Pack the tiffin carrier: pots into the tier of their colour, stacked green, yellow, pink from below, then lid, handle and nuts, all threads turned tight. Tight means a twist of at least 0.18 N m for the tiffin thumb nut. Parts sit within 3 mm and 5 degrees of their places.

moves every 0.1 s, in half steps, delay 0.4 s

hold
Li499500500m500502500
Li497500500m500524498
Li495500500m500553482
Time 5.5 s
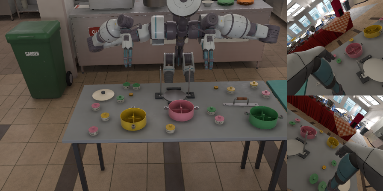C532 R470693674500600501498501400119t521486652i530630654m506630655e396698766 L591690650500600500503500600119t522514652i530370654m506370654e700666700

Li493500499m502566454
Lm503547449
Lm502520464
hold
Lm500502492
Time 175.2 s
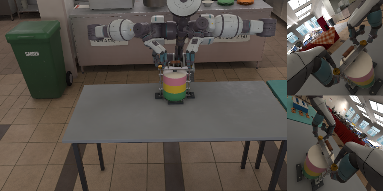C532 R519694651506600494573491432018t521531653i523584654m509555583e406666737 L567694650497600493527508596016t522467653i523416654m509445580e690652695

R501502494502410498500 L496500500504408498500m500500503e395420488
R502500496502426500500i500498500 L498498500502418498500e409410506
R502500500502450502500 L500496502500440498500m500500502e430430510
R502498502502478502500 L500496502500470498500
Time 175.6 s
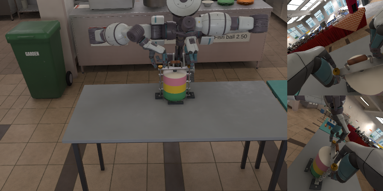C532 R519693650511599498598489482018t521531653i523585655m509555585e410670729 L566694650501600495470505595018t522469653i523415654m509446589e672643687

R502498500502494502500i500497499
hold
L500502500500500498500
hold
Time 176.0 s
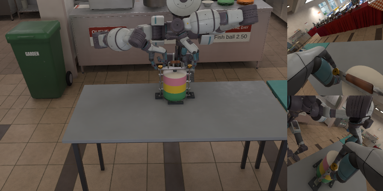C532 R519694650511599504593488535018t521531653i523585655m509555585e420672715 L566694650502600498422503563018t522469654i523415654m509446592e655628686

Rt501502500i500502500m500499508 L498500502t500496500
R500500502500502500500t501504500 L498500502500502500500t500494500i500503501
R502500500500504500500i500502500m500500506 L498500500500506500500
R502500500500506500500t500504500i499502500 L500500500500508500500t500499499i500504500
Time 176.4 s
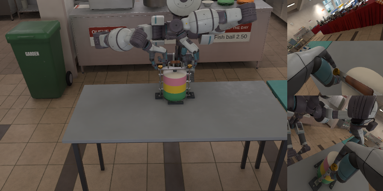C532 R519693650510599505592488538017t521531653i523583654m509555585e421671713 L566693650503600498420503559018t522469654i523415654m509446593e653627686

R500500500500510500500t500501500i500498500 L500500500500510500500t500497499
R500500502500514500500t501506499i501492499m500500497 L500500500500514500500t500491498i501508498m500500498e513496508
R500498502500522500500t501512496i502486497m500499496 L502500500500522500500t501485496i502513496m500501496
R500498502500536500500t502514496i502487497m500500496 L502498500500536500500t501483495i502516495
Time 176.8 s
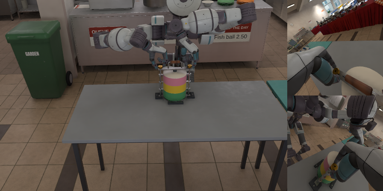C532 R519693650510599505592488536014t521535653i523585654m509554592e420671714 L566693650503600498421504561014t521465654i523417655m509446593e653627686

R500500502500554500500t502514496i502487497m500500496e464492552 L502498500498552500500m500500496
R500498504498572500500m500500496 L502498500496572500500i502515496m500500496e576518523
R499498506498584500500m500500496 L504498500496586500500m500500496
R500500504498584500500m500500496 L504498500496584502500m500500496e599540533
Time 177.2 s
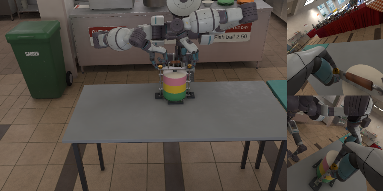C532 R519693650510599504596489526011t521537653i523582654m509554590e418672717 L566694650503600498428504570011t522464653i523419655m509446591e656627688

R502500502498578500500 L504498498496578504500
R502498502498574500500t503514497i502486497m500500496e484476538 L502498498496574504500m500500496e589550534
R502498502500574500500 L504498498498574504500
R502498502500574502500 L504498498498574504500
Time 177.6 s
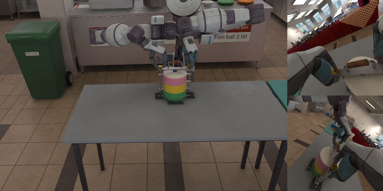C532 R519694650510599499597490476010t521537652i523582654m509554585e410669730 L566694650503600495471506596010t522463653i523419654m509447585e671631692

R502500502502574502500t503515496i501487496m500501498e510486483 L502498496498574504500m500498498e563554529
R502500502502572502500e518494466 L502498496500572504500
R502500500502572502500 L502498496500572504500
R502500500502572502500 L502498496501572506500
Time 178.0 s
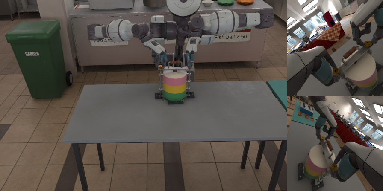C532 R519694650507600494569491428010t521537653i524581654m509554581e406665738 L566694650499600492527508596010t522463653i523419655m509447581e688641698

R504498500502572502500 L500498496501572506500e513552493
R502500498504572502500 L500498496502572504500
R502500498506572503500 L500498496502572502500
R502500498506576503500e568454429 L498498496502576502500e466552458
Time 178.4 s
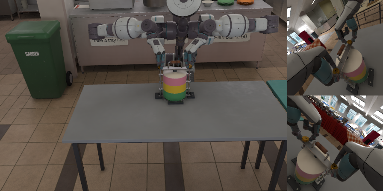C532 R519694651503600493522493403010t521537653i523581654m509555579e410662732 L566694650494600493573509568011t522463653i523419655m509445579e699652703

R502500498506582503500 L498498496502584502500
R502498498504582502500e576454436 L498498496504584502500e434540442
R502500498504570502500e565450455 L496498496504576500500
R500498500504550502500e549452475 L496498500502560500500
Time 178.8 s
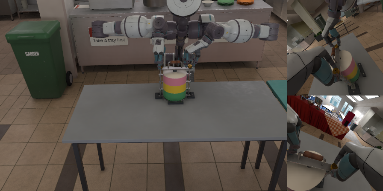C532 R519694651500600495469495405010t521537653i523581654m509555579e420654720 L566694649490599497597510521011t522462653i523418655m509445579e698663699

R500498500502526502500 L496498502502534500500
hold
R500498500502502500500
Lt499486496i503516495
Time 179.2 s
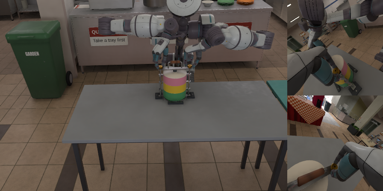C532 R519694651498600498422497437011t521537653i523581654m509555579e434645708 L566694649490599504592511463010t523462652i523418655m509445579e686672688

hold
hold
R500500500500498500500t503514496i501489497m500501500 L500498500500498500500t499486497i502514496
R500500500500494500500t501506499i500495499 L502498500500496500500t500494499i501506499
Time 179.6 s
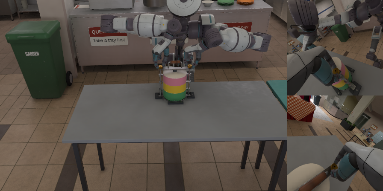C532 R519693651497600499416497446011t521537653i523581654m509555579e437642706 L566694649490599506586512450011t523463652i523418655m509445579e682673685

R500498500500490500500t500499500i500501500m500499500 L502498500500492500500t501500500i499500500
R500500500500484500500m500499500 L502500500500486500500i500499500
R500500500500466500500e469504527 L502500500500466500500t501501500
R500500502498446500500t500500499i500501500 L502500502500444500500e556484540
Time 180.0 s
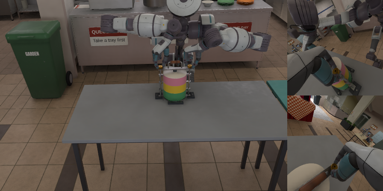C532 R519694651497600499416497446011t521537653i523581654m509555579e437642706 L566694649491599506586511451011t522463653i524419654m509445579e682673685

R498498504496430502500t500499500 L504498504500428502500t500502500i500500499e566468554
R498498504496422502500i500501500 L504498504500422502500
R496500502496420500500 L502498504500420502500
R496500500496426498500e434546567 L500500504498424500500e537446546
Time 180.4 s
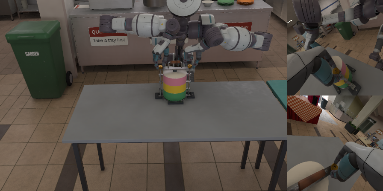C532 R519694650497600499425497434013t521535653i523582654m509555579e434642709 L566694649491599505592511463013t522464653i523416655m509445579e686672687

R496502500496430498500 L500500502498428500500
R498500500494430497500 L500500504498430500500
R498500500496430498500e453544557 L498500502498430498500
R496500500498430496500t500498500m500499504 L498500502500430498500e479476490
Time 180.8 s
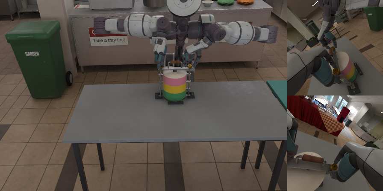C532 R520693651497600496471495404015t521534653i523584654m509555579e421650721 L567694649489599499598510518016t522466653i523415654m509445579e698664698

R494500497498430496500i500501500m500499506 L498500502500428498500e468510466
R496502498498428496500t500498500 L498502500500426498500t500501500m500500501e453506456
R498502498498428496500 L498500498500426498500i500500501
R496500498498428496500m500500503 L496500500500426496500
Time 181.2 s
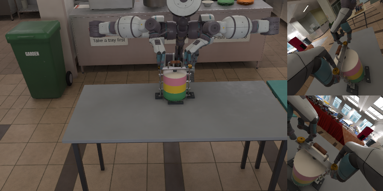C532 R520694651500600493523493403015t521534653i523584654m509555579e410658732 L566694650492600494576510565016t522466653i523415654m509445579e700652703

R496500498500426496500m500500505 L496500502502424496500t500501500m500501504
R496502496502424496500m500500506e514518465 L496500500502424496500m500500507e414450462
R498502496502422496500m500500503 L498500498502422496500t499502500m500500507
R500502496502414498500i500499501m500501502 L498500500504412496500i499500500m500500507e398456462
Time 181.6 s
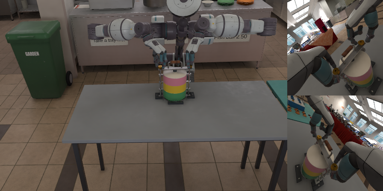C532 R519694651506600493569491428017t521532653i523585654m509554584e406665738 L566694650496600493532508594016t522467653i523416654m509445580e691652696

R501502494502406498500 L498502500504406498500m500500503e392434478
R503500494502418498500 L498500500504414498500m500500503e402420497
R504500498502440500500 L498498500502428498500m499500503e421430505
R504498500502466502500 L500496502500456498500
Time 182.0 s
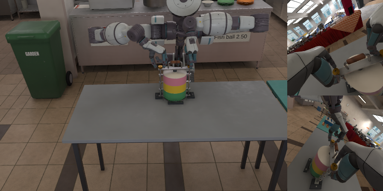C532 R519693650510599498596489476017t521532653i523585654m509554590e409670731 L566693650500600494476506597017t522468653i523415655m509445586e674643688

Lm500500502
Ri500499499 L502500500
L500502500502500498500
hold
